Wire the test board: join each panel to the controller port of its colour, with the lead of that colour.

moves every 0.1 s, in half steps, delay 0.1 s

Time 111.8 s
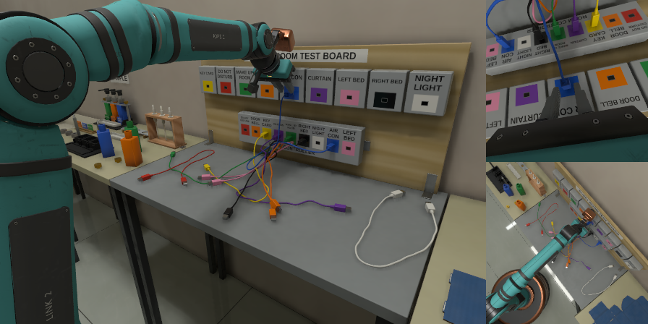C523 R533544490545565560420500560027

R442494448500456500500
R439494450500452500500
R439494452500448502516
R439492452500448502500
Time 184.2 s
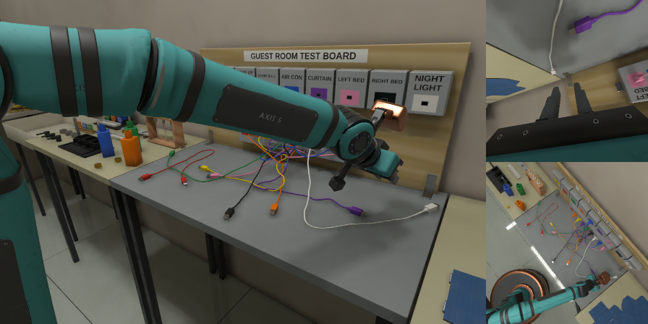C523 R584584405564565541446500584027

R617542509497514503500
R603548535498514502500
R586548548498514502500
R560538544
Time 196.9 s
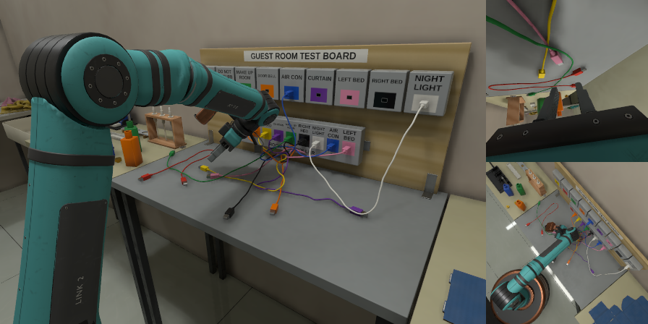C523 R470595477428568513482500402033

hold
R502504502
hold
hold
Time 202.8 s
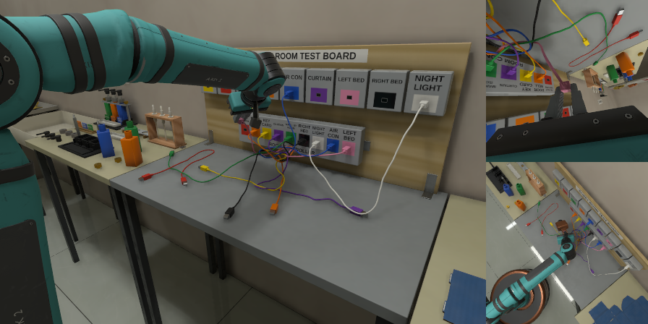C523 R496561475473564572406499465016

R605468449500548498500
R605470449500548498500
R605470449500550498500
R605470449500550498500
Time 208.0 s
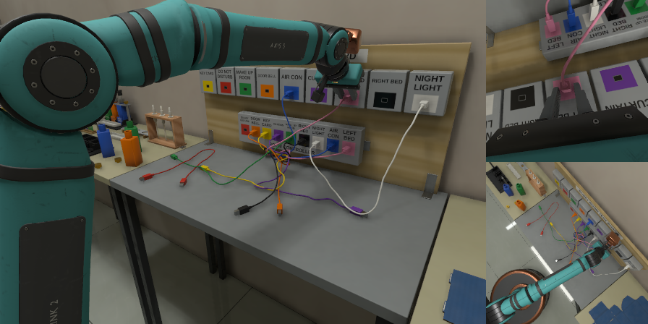C523 R574547465549564559423500564027

hold
hold
R487484483500498500500
R474472470500496502500
R459470454498486502500
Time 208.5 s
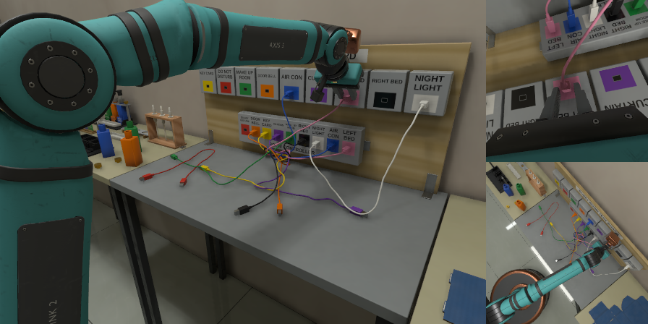C523 R573546464549564559423500563027

R448476448496476501500
R446490447495464503500
R445494451495456503500
R446496455497452503500
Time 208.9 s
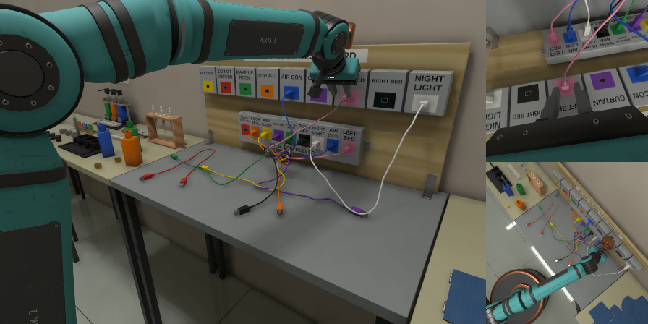C523 R565543456540566564415501552027

R446496457498450502500
R444494459498448502500
R444494459496448501511
R443492461496448501500
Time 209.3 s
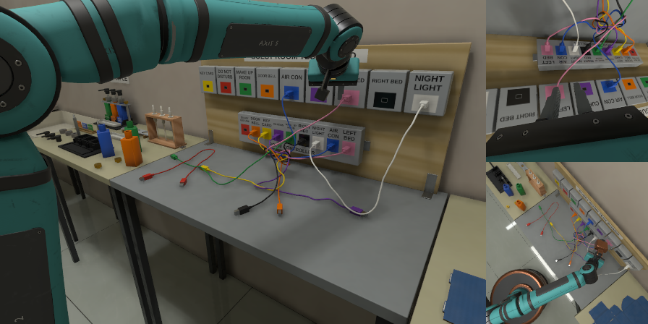C523 R556543448518568571403501523033

R443494461496450501500
R441496460496450501500
R439498462496450501500
R439500462496450501500
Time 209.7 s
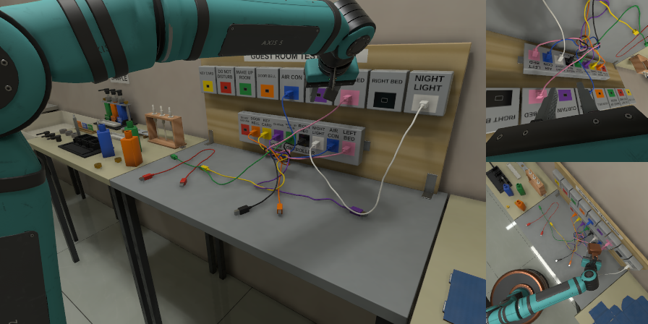C523 R548542443500569572400501499038

R436502463496450501500
R436506465496448501500
R436510467496448501500
R435514469496448499500
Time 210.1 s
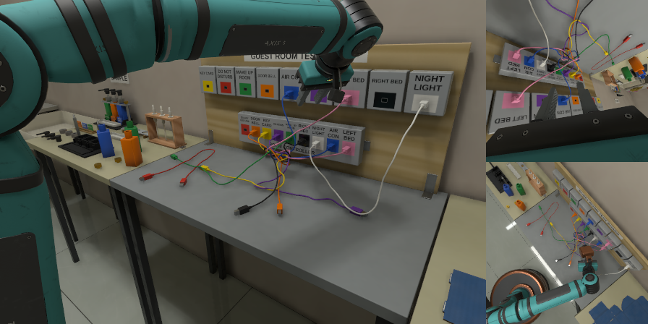C523 R538543437480571568404501471038

R435516471496450499500
R436518476496450499500
R435522478496450499500
R437524480496450499500
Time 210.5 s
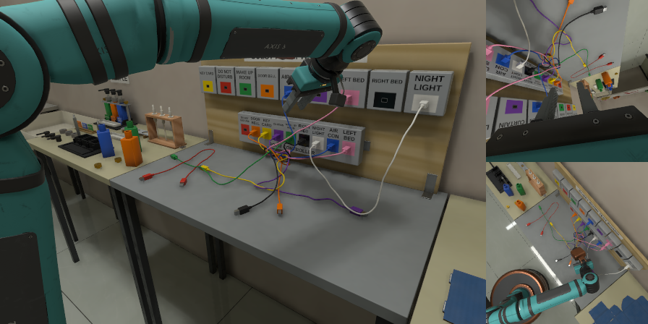C523 R527546433463572559416501446038

R436526482494448499500
R438528484496448499500
R442532485496448499500
R446536484496450499500
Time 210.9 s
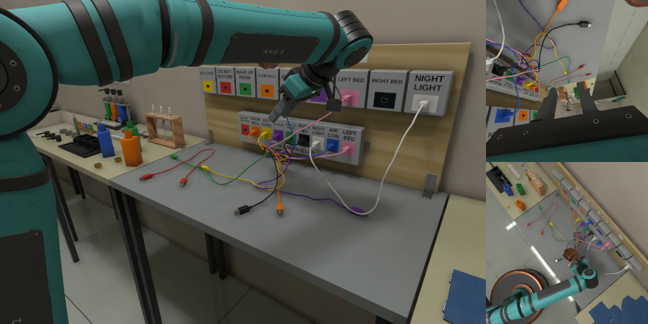C523 R517551430449573545435501424038

R448538484496450499500
R450540485498450498500
R454544484498450498500
R458546485498450498500
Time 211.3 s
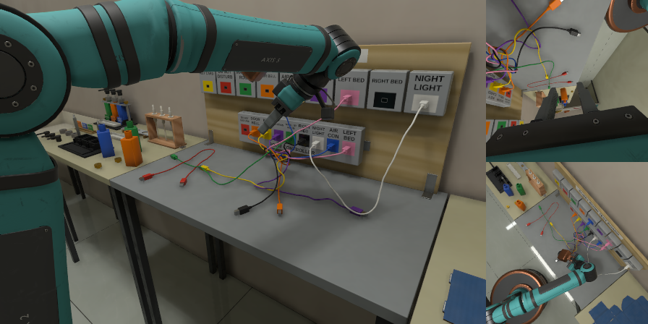C523 R508558428439575526462501407038

R465550484498450500500
R469552485498450500500
R472554486500450500500
R474558486500450500500
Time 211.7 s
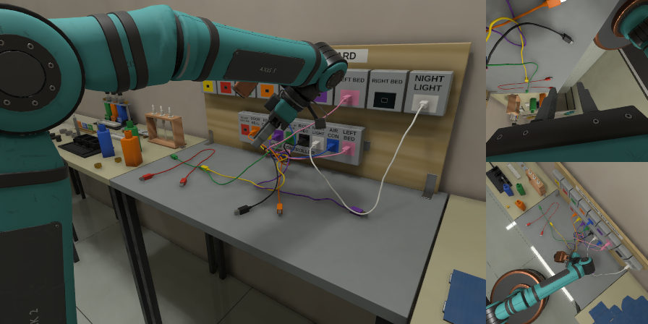C523 R504566426435575510486500401038

R476562489500452500500
R478580489500462502500
R477598491499474506500
R481610492497486512500
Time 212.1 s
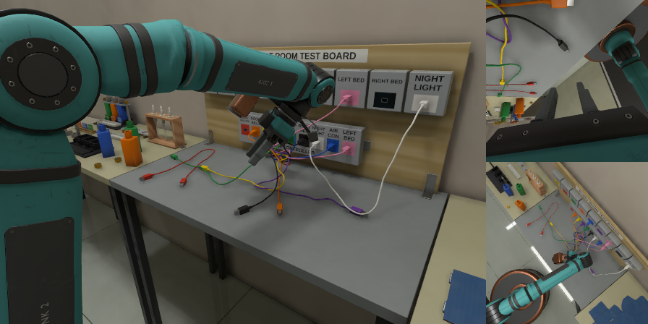C523 R499579424434575492512500401038

R483608494497492516500
R489586495497498516500
R493560496497500512500
R497532497500500508500
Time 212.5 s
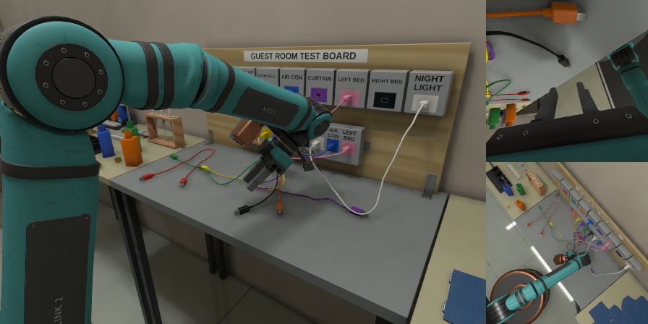C523 R497594424429569489515500401038

R498514498
R498506498500500502500
hold
hold
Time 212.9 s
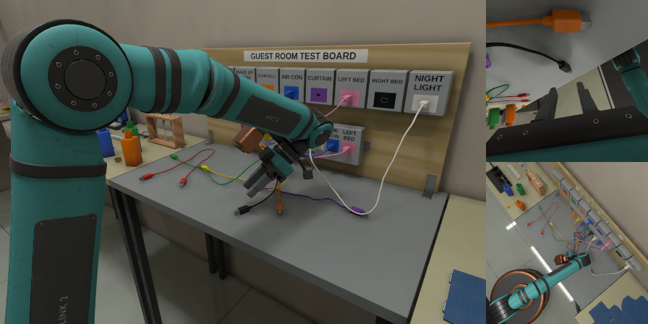C523 R497597423427567489515500401038

hold
hold
R489518495500500510500
R479538491498502518500
R474556490497502524500
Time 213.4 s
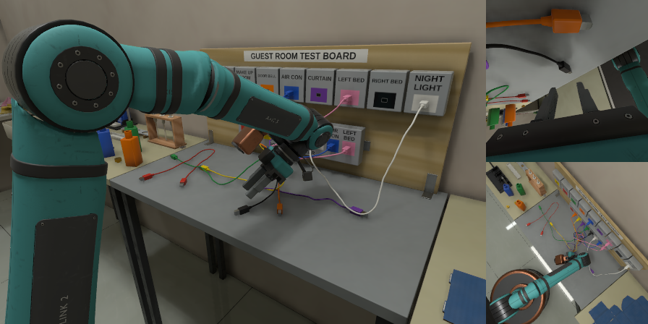C523 R496600423424564488515500401038

R476560489497502522500
R483550492
R491538494
R497522497500500502500
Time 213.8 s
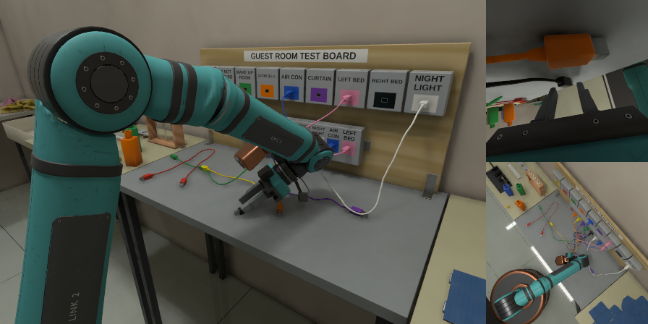C523 R493608422418556488514500401038

R498510498
hold
hold
R498498498500500500462
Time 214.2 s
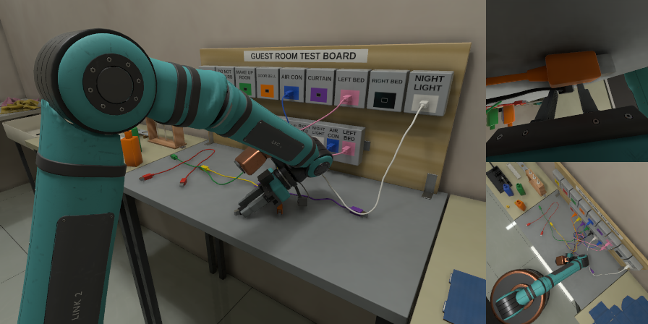C523 R493610422418556488514500401038

hold
hold
hold
hold
